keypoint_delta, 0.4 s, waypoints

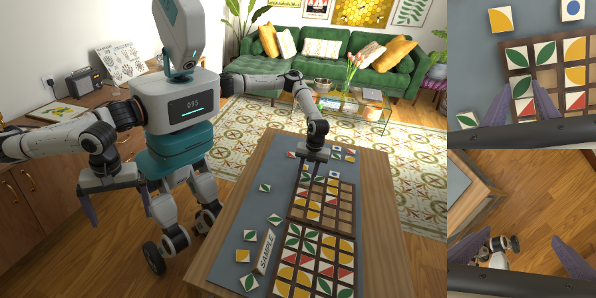R -271 577 498, 0 100 0, -96 0 -27, 128. L 377 758 882, 0 100 0, 93 0 -38, 44. Base. Camera 818, 1 57 82, 100 -2 0

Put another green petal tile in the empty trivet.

L500510499496499502505499498 B500500500
